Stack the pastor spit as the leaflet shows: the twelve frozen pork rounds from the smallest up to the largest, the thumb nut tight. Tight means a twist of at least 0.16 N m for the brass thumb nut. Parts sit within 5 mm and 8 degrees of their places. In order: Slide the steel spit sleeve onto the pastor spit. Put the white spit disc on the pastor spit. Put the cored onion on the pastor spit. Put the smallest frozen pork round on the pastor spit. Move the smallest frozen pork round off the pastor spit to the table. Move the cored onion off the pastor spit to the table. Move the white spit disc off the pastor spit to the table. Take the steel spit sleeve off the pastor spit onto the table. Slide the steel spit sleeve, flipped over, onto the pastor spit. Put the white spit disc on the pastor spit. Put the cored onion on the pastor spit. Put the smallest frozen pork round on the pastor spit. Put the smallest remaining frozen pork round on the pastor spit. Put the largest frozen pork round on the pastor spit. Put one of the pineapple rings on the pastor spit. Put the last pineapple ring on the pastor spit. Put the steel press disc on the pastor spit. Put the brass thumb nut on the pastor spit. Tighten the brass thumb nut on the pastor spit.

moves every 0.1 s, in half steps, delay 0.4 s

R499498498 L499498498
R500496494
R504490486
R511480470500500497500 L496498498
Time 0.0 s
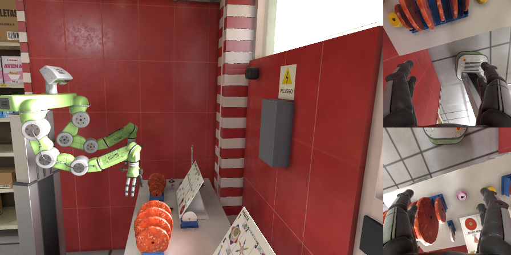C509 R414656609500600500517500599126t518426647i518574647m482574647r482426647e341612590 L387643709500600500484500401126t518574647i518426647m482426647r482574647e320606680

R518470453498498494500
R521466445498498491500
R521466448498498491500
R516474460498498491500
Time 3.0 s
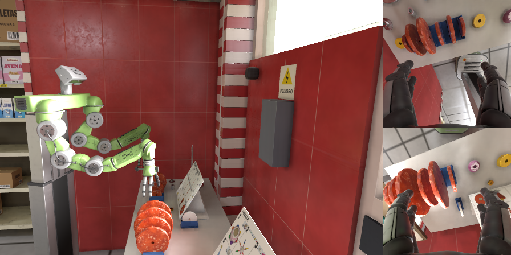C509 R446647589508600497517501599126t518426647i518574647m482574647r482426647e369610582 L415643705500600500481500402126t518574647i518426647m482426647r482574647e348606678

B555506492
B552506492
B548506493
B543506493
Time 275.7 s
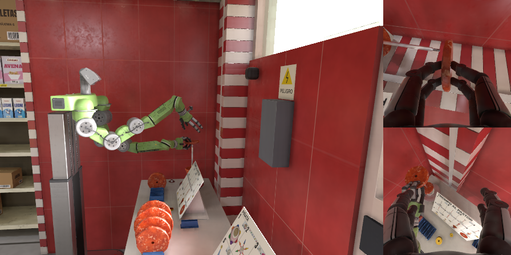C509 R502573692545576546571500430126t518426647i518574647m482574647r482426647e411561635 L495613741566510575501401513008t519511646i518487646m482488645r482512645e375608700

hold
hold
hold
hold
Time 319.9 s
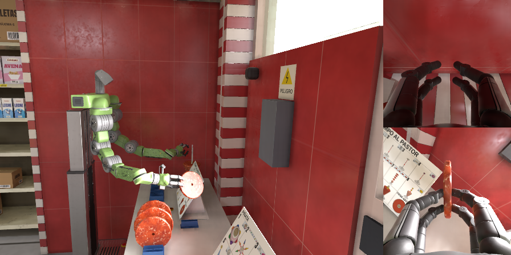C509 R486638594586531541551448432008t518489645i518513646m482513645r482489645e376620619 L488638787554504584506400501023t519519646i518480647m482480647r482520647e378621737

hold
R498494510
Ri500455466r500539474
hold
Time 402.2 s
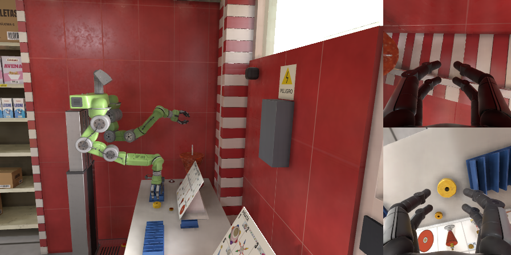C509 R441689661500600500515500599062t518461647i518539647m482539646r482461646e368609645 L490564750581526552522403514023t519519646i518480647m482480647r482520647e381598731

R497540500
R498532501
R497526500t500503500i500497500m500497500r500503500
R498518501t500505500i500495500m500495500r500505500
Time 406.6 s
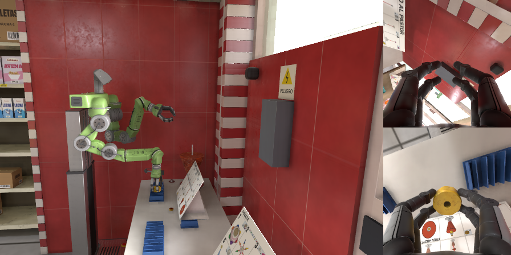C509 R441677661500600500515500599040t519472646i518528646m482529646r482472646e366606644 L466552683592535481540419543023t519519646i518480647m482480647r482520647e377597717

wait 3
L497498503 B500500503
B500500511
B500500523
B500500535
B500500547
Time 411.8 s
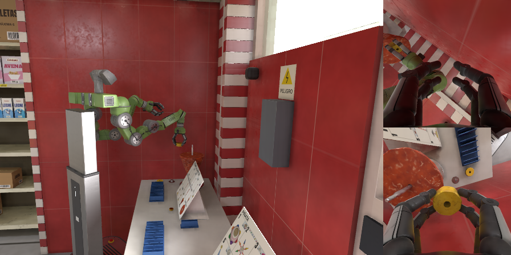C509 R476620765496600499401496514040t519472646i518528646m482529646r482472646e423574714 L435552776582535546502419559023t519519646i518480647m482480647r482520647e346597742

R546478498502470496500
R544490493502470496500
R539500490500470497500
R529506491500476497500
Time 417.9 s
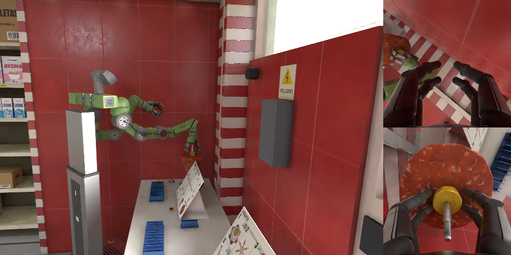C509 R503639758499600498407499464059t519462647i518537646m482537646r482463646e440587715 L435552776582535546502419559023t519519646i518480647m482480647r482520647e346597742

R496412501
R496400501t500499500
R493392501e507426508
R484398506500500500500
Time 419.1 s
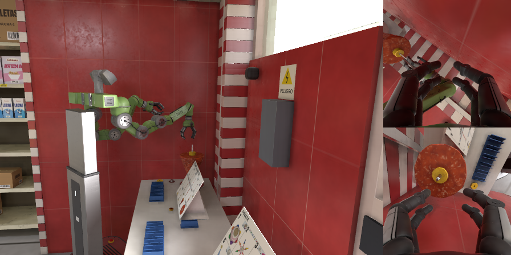C509 R492607765500600499407500464062t519461647i518539646m482539646r482461646e435568718 L435552776582535546502419559023t519519646i518480647m482480647r482520647e346597742

R433566510
R431568509
R430572505
R430576502
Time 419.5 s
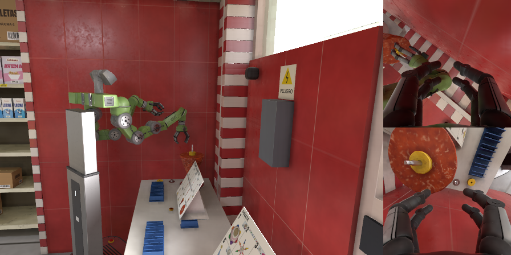C509 R478620769500600499407500464062t519461647i518539646m482539646r482461646e425579717 L435552776582535546502419559023t519519646i518480647m482480647r482520647e346597742

R429582497
R432584495
R433586492
R436586489
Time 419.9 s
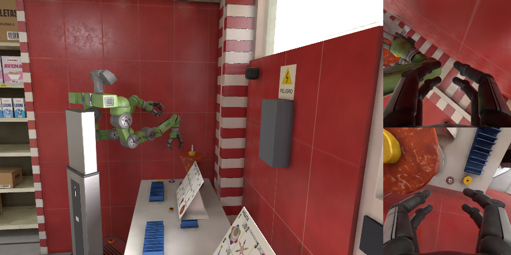C509 R463634771500600499407500464062t519461647i518539646m482539646r482461646e415592714 L435552776582535546502419559023t519519646i518480647m482480647r482520647e346597742

R439590487502500499500
R441592487
R446592486
R453590485501498502500
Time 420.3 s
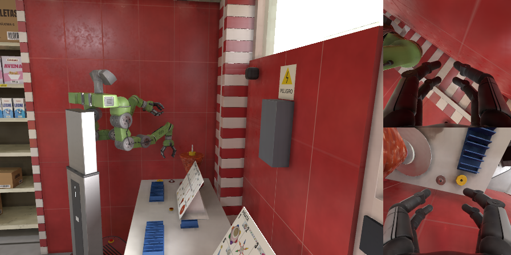C509 R449653771500600499407500464062t519461647i518539646m482539646r482461646e406605709 L435552776582535546502419559023t519519646i518480647m482480647r482520647e346597742

R467580489
R478568493
R488546495502500499500
R493526495
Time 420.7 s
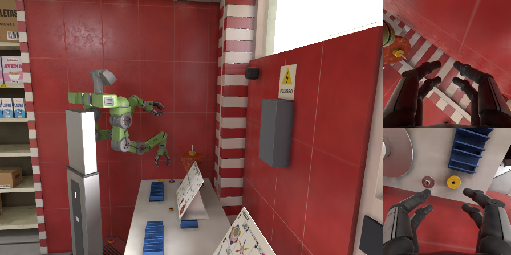C509 R437672768501600500407500464062t519461647i518539646m482539646r482461646e397616702 L435552776582535546502419559023t519519646i518480647m482480647r482520647e346597742

R496510498
hold
hold
hold
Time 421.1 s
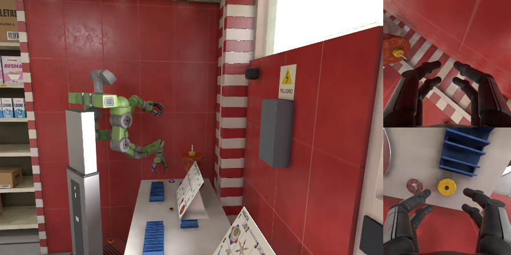C509 R432687766500600500407500463062t519461647i518539646m482539646r482461646e394622699 L435552776582535546502419559023t519519646i518480647m482480647r482520647e346597742

hold
R500498500
R503500500
hold
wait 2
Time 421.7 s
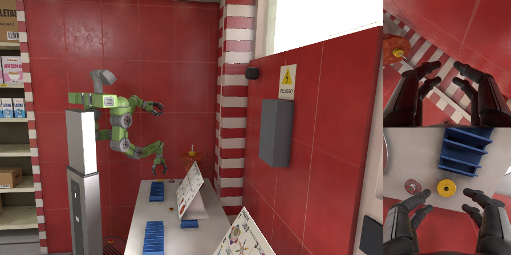C509 R432689766500600500407500463062t519461647i518539646m482539646r482461646e394623698 L435552776582535546502419559023t519519646i518480647m482480647r482520647e346597742

R499510498
R499526498
R499544496
R500554494500502500500
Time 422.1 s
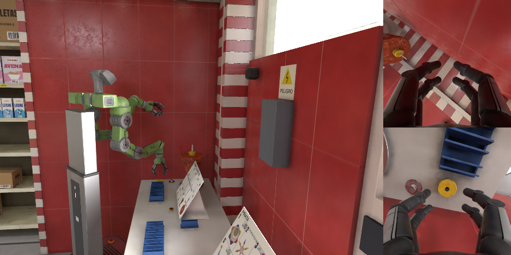C509 R432689766500600500407500463062t519461647i518539646m482539646r482461646e394623699 L435552776582535546502419559023t519519646i518480647m482480647r482520647e346597742

R502550496
R500540497
R499530498
R497526497t500503500i500497500m500497500r500503500
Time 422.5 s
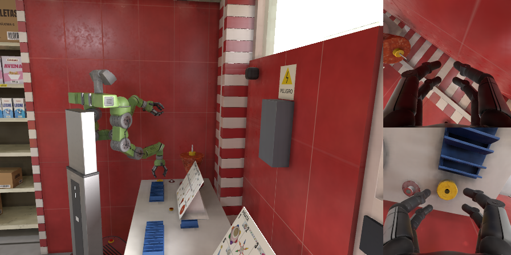C509 R432693766500600500407500463062t519461647i518539646m482539646r482461646e395624699 L435552776582535546502419559023t519519646i518480647m482480647r482520647e346597742

R497518500t500505500i500495500m500495500r500505500
R497512500t500505500
Rt500505500i500495500m500495500r500505500
Rt500505500i500495500m500495500r500505500
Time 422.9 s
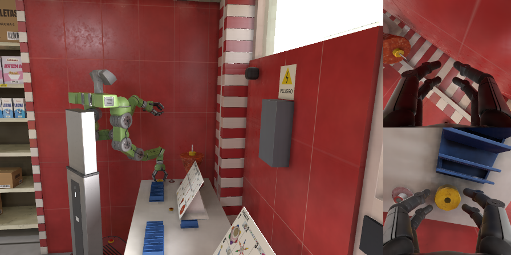C509 R433704766500600500407500464062t519461647i518539646m482539646r482461646e395626700 L435552776582535546502419559023t519519646i518480647m482480647r482520647e346597742

Rt500505500i500495500m500495500r500505500
Rt500505500i500495500m500495500r500505500
Rt499500500i500495500m500501500r500505500
Rt500501500i500499500m500498500r500501500
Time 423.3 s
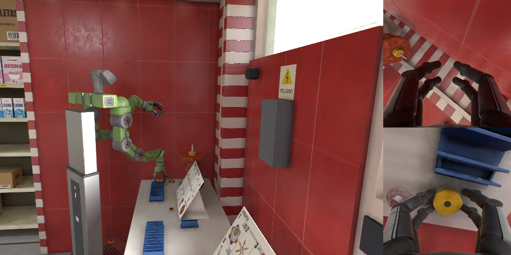C509 R433707766500600500407500464052t519467647i518534646m482534646r482466646e395626700 L435552776582535546502419559023t519519646i518480647m482480647r482520647e346597742

Rt500507498i500492498m500490498r500509498
R499498498t500513497i500484496m500482496r500516496
R499490498t500515496i500479494m500478494r500521494
R499480498
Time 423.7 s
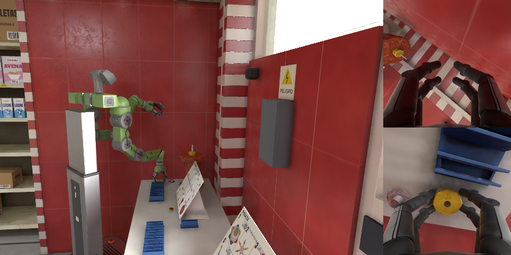C509 R433707766500600500407500464044t518470647i518530647m482532647r482469647e395626700 L435552776582535546502419559023t519519646i518480647m482480647r482520647e346597742

R497474500
R498474501i500482494
R498484501
R499494498i500482495
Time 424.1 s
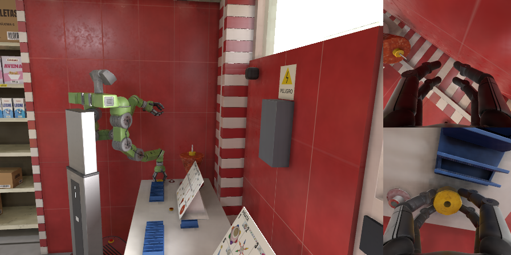C509 R433706766500600500407500464039t519473646i518528646m482530646r482471646e395626700 L435552776582535546502419559023t519519646i518480647m482480647r482520647e346597742

hold
hold
R500486500
R503468503
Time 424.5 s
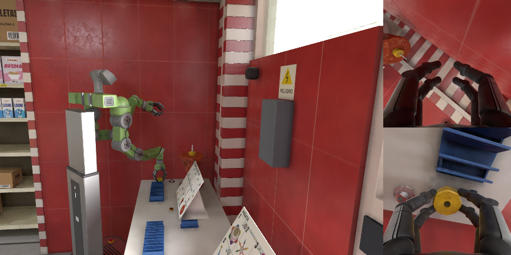C509 R433702766500600500407500464039t519473646i518527646m482529646r482471646e395626699 L435552776582535546502419559023t519519646i518480647m482480647r482520647e346597742

R511438507
R518412511498500501500
R525398513498502501500
R530394516500502503500
R535392520
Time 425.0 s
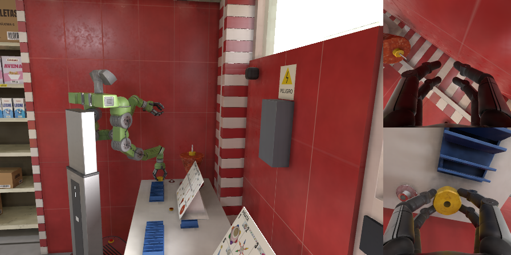C509 R433699766500600500407500464039t519473646i518527646m482529646r482471646e395625699 L435552776582535546502419559023t519519646i518480647m482480647r482520647e346597742

R541394520497502503500
R545396519497502503500
R548398519
R553402518500500503500
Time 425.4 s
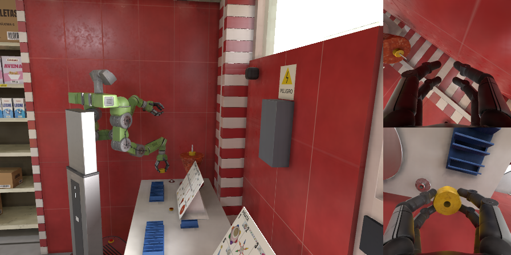C509 R438679769499600500406499465039t519473646i518527646m482529646r482471646e398618703 L435552776582535546502419559023t519519646i518480647m482480647r482520647e346597742

R558404516
R560410512
R560416509500502500500
R559422507
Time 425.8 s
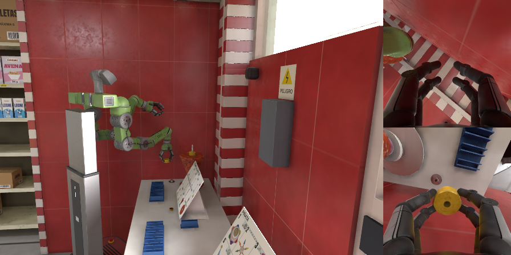C509 R448657773498600499406498466039t519473646i518527646m482529646r482471646e406606710 L435552776582535546502419559023t519519646i518480647m482480647r482520647e346597742

R561424503500500500500
R561430498
R561434495
R562436489
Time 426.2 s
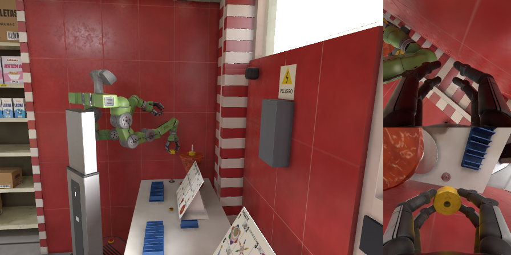C509 R461639776496600499406496466039t519473646i518527646m482529646r482471646e416591717 L435552776582535546502419559023t519519646i518480647m482480647r482520647e346597742

R565438484502498496500
R570442474500498494500
R575448467500498494500
R571464463500498494500
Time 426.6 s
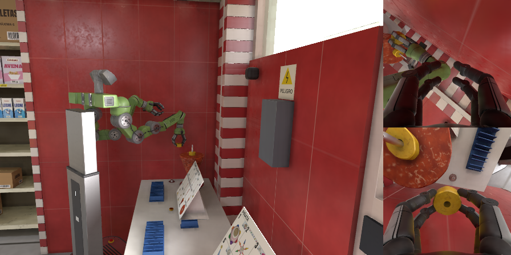C509 R475624776495600499406495466039t519473646i518527646m482529646r482471646e426577721 L435552776582535546502419559023t519519646i518480647m482480647r482520647e346597742

R558482463500498494500
R538498470500498494500
R518506482
R503506492
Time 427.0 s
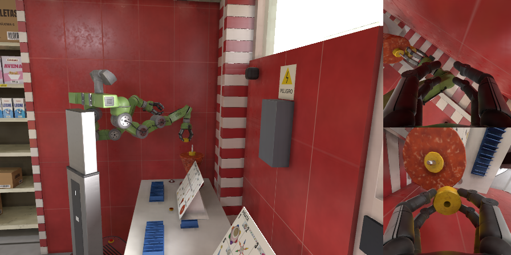C509 R488613773497600499406497465039t519473646i518527646m482529646r482471646e435566722 L435552776582535546502419559023t519519646i518480647m482480647r482520647e346597742

R496500498500500497500
hold
hold
hold
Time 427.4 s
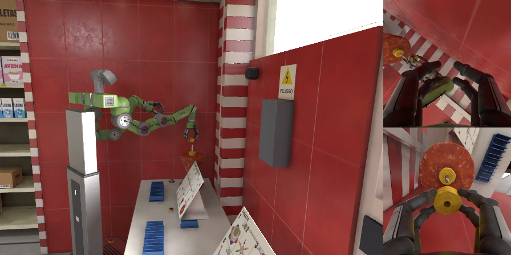C509 R500610766500600499407499464039t519473646i518527646m482529646r482471646e440565719 L436552776582535546502419559023t519519646i518480647m482480647r482520647e346597742

hold
hold
R493496498
hold
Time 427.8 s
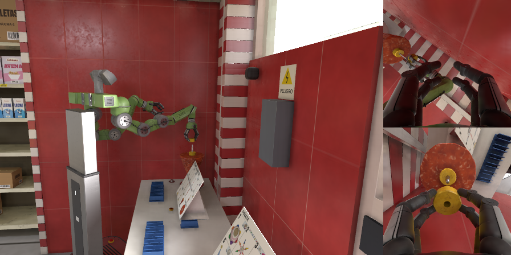C509 R500611765501600499407500464039t519473646i518527646m482529646r482471646e440566719 L435552776582535546502419559023t519519646i518480647m482480647r482520647e346597742

hold
hold
R498502491
R501506483
R505508475
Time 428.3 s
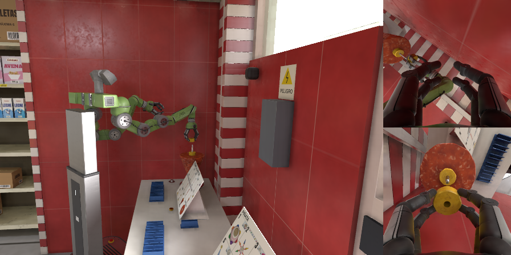C509 R500611765501600499407501464039t519473646i518527646m482529646r482471646e440566719 L435552776582535546502419559023t519519646i518480647m482480647r482520647e346597742

R507506468
R505506472
R502504480
R499506490
R496508495
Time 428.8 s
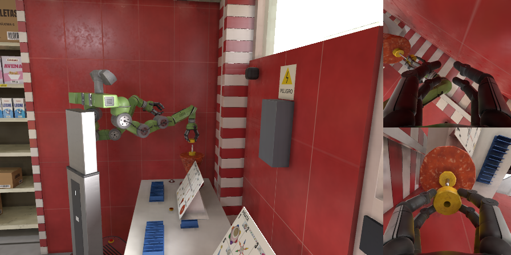C509 R501612762501600499407501464039t519473646i518527646m482529646r482471646e440567717 L435552776582535546502419559023t519519646i518480647m482480647r482520647e346597742

R496510498
R496510498
R496508498
R494508500
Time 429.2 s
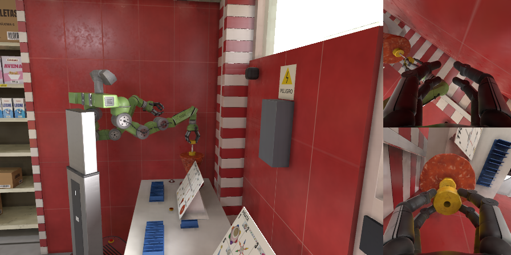C509 R503614758501600499407501464039t519473646i518527646m482529646r482471646e441570715 L435552776582535546502419559023t519519646i518480647m482480647r482520647e346597742

R494510500
R494510500
R497506500
R497502500
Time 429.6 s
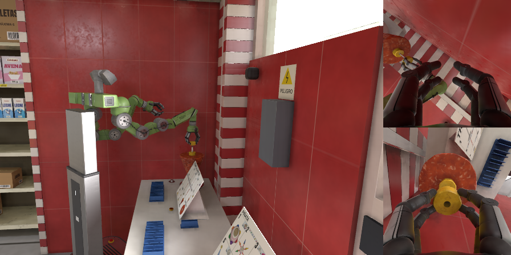C509 R503617758501600499407500464039t519473646i518527646m482529646r482471646e440572715 L435552776582535546502419559023t519519646i518480647m482480647r482520647e346597742

hold
hold
hold
R496502498
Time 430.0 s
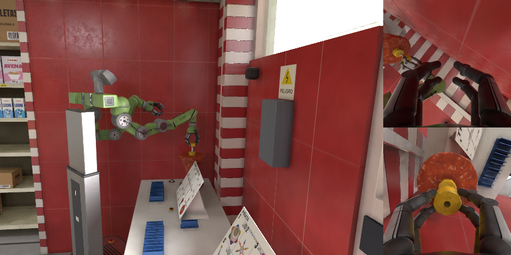C509 R503619758501600499407500464039t519473646i518527646m482529646r482471646e440573715 L435552776582535546502419559023t519519646i518480647m482480647r482520647e346597742

R496508498
R494514500
R494518500e503520503 Le501498502
R494528500
R496534498
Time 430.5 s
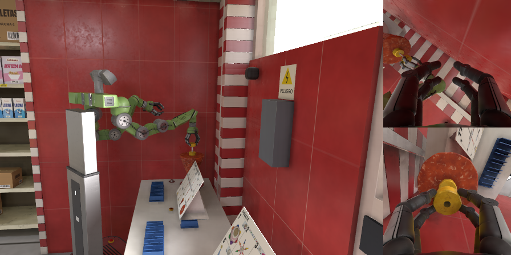C509 R503620758501600499407501464039t519473646i518527646m482529646r482471646e440574715 L435552776582535546502419559023t519519646i518480647m482480647r482520647e346597742

R497532500
R496530498500500500500t500510497i500487497m500485496r500515496
R494522500t500503499i500495499m500495499r500505499
R496512498t500499500i500501500m500501500r500499500
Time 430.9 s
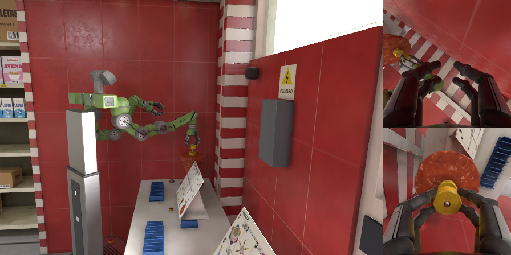C509 R503624758501600499407500464039t519473646i518527646m482529646r482471646e440578715 L435552776582535546502419559023t519519646i518480647m482480647r482520647e346597742

Rt500499500i500501500m500501500r500499500
Rt500499500i500501500m500501500r500499500
Rt500498500i500502500m500502500r500498500
Rt500494500i500505500m500505500r500495500
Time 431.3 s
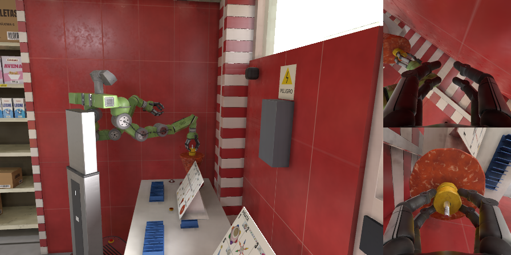C509 R503631758500600499407500463040t519472646i518528646m482530646r482471646e440582714 L435552776582535546502419559023t519519646i518480647m482480647r482520647e346597742

Rt500491500i500509500m500508500r500492500
Rt500494500i500507500m500505500r500494500
Ri500504500r500497500
Ri500501500
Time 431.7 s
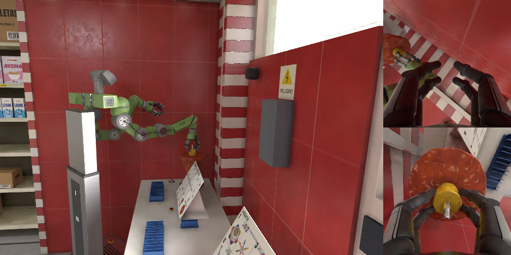C509 R503632758501600499407500463045t519470647i518530646m482532647r482468647e440583714 L435552776582535546502419559023t519519646i518480647m482480647r482520647e346597742

R496486501
R494472500
R494450500
R490432498t500503500i500497500m500497500r500503500
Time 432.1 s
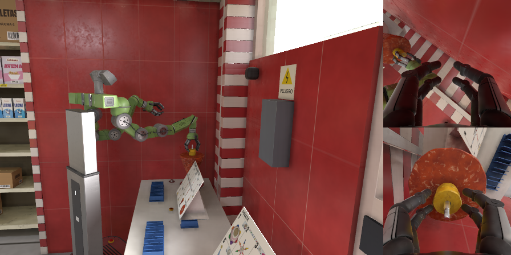C509 R503632758501600499407500463060t519462647i518538646m482538647r482462647e440583714 L435552776582535546502419559023t519519646i518480647m482480647r482520647e346597742

R482420494t500508500i500492500m500492500r500508500
R474422491t500501500i500498500m500498500r500502500
R466436487t500506499i500491499m500491499r500509499
R460450487t500504500i500496500m500496500r500504500
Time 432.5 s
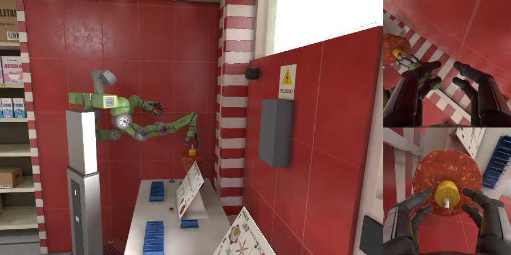C509 R503627758501600499407500463060t519462647i518538646m482538647r482462647e440579714 L436552776582535546502419559023t519519646i518480647m482480647r482520647e346597742

R456466488i500495500m500495500r500505500
R454476489
R451486489t500507499i500489498m500489498r500511498
R448492489498502501500t500502500i500498500m500498500r500502500
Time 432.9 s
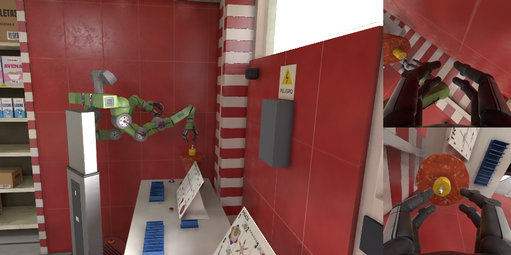C509 R497610756501600499407501464046t519469646i518531646m482531646r482469646e437570713 L435552776582535546502419559023t519519646i518480647m482480647r482520647e346597742

R444502490498506501500t500507498i500491498m500491498r500509498
R440512491498510501500t500498500i500504501m500504501r500496501
R437524494500514503500
R438532498500518503500
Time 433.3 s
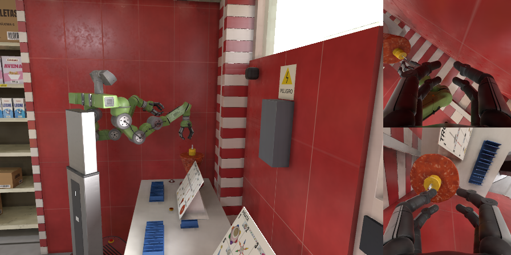C509 R488605754502600499407501464033t519474646i518524646m482524646r482476646e430568710 L435552776582535546502419559023t519519646i518480647m482480647r482520647e346597742

R440544504500522503500
R441554508498524501500
R444566514498526501500
R448578519500530503500
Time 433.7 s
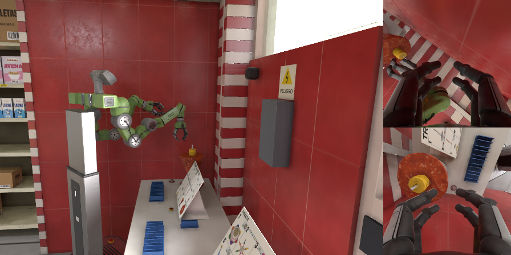C509 R476608752502600500404501472036t519474646i518525646m482525646r482474646e420571706 L435552776582535546502419559023t519519646i518480647m482480647r482520647e346597742

R454588523500532503500
R461596528501534502500
R469600532500532500500
R476600534502530499500
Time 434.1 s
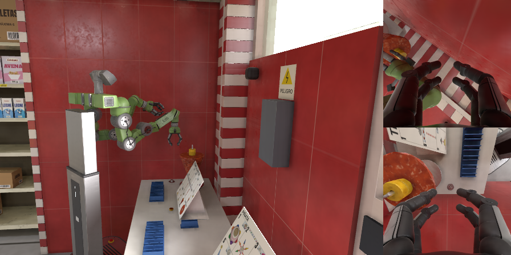C509 R466619754501600499401501487037t519473646i518527646m482527646r482473646e412578703 L435552776582535546502419559023t519519646i518480647m482480647r482520647e346597742

R482600534502528499500
R487600534503524500500
R493600532503522500500
R496600530502520499500
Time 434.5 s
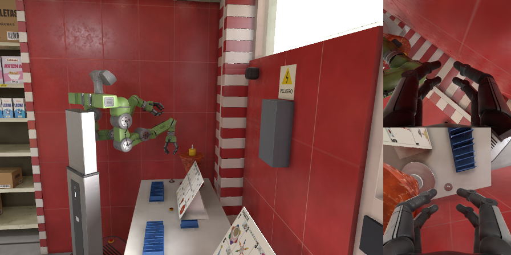C509 R457642761500600498401500514037t519473646i518527646m482527646r482473646e407589704 L435552776582535546502419559023t519519646i518480647m482480647r482520647e346597742

R499600527502516499500
R501596523503512497500
R500582516503508497500
R499566508
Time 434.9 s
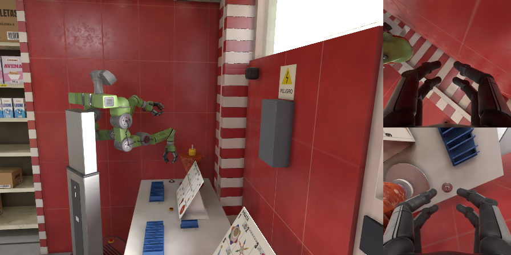C509 R455664768499600499405500532037t519473646i518527646m482527646r482473646e408598707 L435552776582535546502419559023t519519646i518480647m482480647r482520647e346597742

R500544503502502499500
R498526501
R499510498
hold
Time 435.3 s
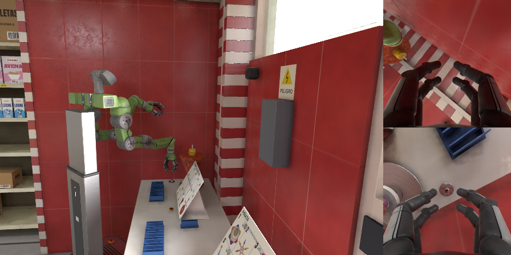C509 R455682772499600499408500539037t519473646i518527646m482527646r482473646e410605712 L435552776582535546502419559023t519519646i518480647m482480647r482520647e346597742

hold
hold
hold
R500498500
